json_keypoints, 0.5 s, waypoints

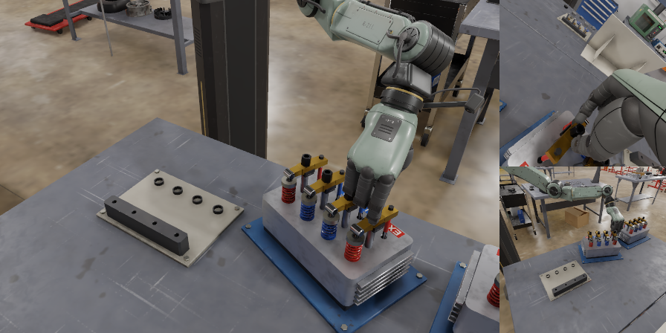R 834 -238 198, 0 -3 -100, 41 -91 3, 9, tips 15 36 149, 26 75 150, 8 54 83, -13 51 74. Base. Camera 1205 -687 703, -69 39 -61, 50 87 -1
{"arm": {"points": [833.6, -234.2, 317.5, 828.1, -224.6, 197.1, 840.1, -251.5, 198.0], "thumb": [15.2, 36.0, 149.5], "index": [25.7, 75.2, 150.3], "middle": [8.1, 53.9, 83.1], "ring": [-13.5, 51.1, 74.2]}, "base": [0.0, 0.0, 0.000]}

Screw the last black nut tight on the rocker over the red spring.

{"arm": {"points": [833.6, -234.2, 317.5, 829.9, -228.9, 197.2, 838.0, -247.2, 197.8], "thumb": [12.8, 53.0, 147.9], "index": [30.1, 58.9, 147.7], "middle": [8.1, 53.8, 83.2], "ring": [-13.4, 51.1, 73.6]}}
